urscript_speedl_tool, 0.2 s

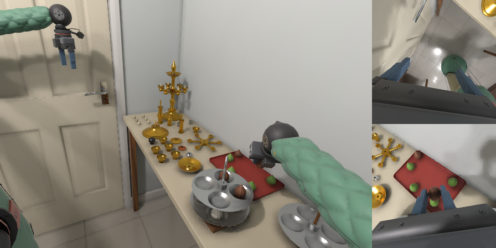R 297 397 607, 13 77 63, 98 -1 -20, 31. L -557 164 999, 0 100 0, 73 0 -68, 110. Base. Camera 521, 3 40 91, 100 -6 0

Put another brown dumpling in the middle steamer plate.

speedl(in_tool([-0.116, -0.110, -0.193, 0.72, 0.01, -0.85]), a=5) # right
rq_move(185) # right
speedl(in_tool([-0.005, 0.003, -0.004, 0.00, 0.00, 0.00]), a=5) # left
rq_move(0) # left
set_base([0.000, 0.000, 0.00])
